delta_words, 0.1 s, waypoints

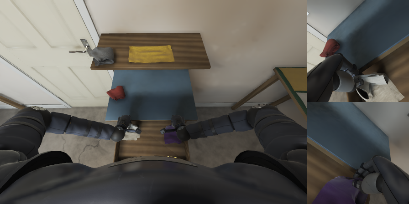R 136 786 246, 0 100 2, -1 -2 100, 0, tips 15 42 124, 21 59 125, 4 54 126, -12 50 122, -28 51 109. L -164 786 246, 0 100 3, 1 3 -100, 0, tips 15 -41 125, 23 -52 126, 4 -51 126, -13 -47 122, -27 -48 109. Base. Head 0 62. Camera 1601, 0 88 47, 100 0 0

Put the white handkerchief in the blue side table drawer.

R down 6 near 7 tipnear 1t501515494i500492497m501494497r500500500l500500500 L down 6 near 5 tipnear 1t501482493i497513495m501506497r500500500l500499500 B500500500
